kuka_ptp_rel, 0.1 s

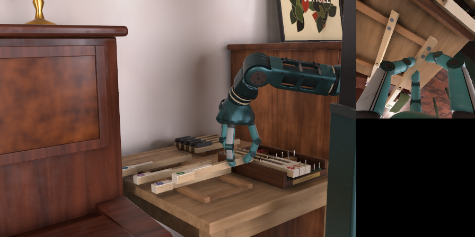R joints -85 -13 113 -32 -75 -126, 160 258 84, 0 1 -100, -84 -54 0, 27, tips 0 -9 153, 25 14 152, -25 14 153. Torso joints 811. Base. Camera -845 481 371, 98 -7 -17, -8 -100 -2

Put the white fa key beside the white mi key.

PTP_REL {A1 0.42, A2 0.36, A3 0.18, A4 -0.28, A5 -1.94, A6 2.01}
GRIP(12.8)
